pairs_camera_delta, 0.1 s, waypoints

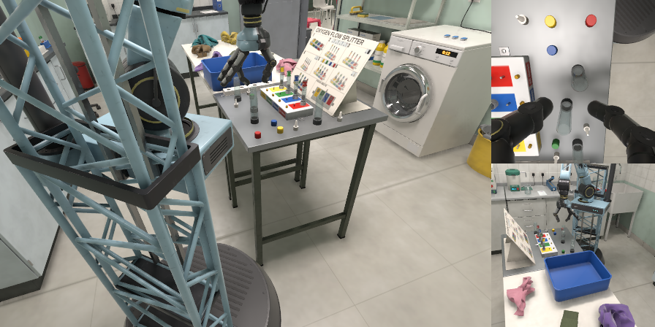R 34 -316 954, 6 80 60, -97 19 -16, 45, tips 0 -39 176, 30 123 159, 0 29 177, -30 123 159. Base. Camera 1290, -5 -80 -60

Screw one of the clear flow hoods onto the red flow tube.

position x=-6 y=+24 z=-1 rotation rx=-0.3 ry=+0.4 rz=+0.5 grip=-1 thumb thumb_x=+0 thumb_y=+3 thumb_z=+0 index index_x=+0 index_y=+2 index_z=-2 middle middle_x=+0 middle_y=+1 middle_z=+0 ring ring_x=+0 ring_y=+2 ring_z=-2 | base forward=+0 left=+0 turn_left=+0.0
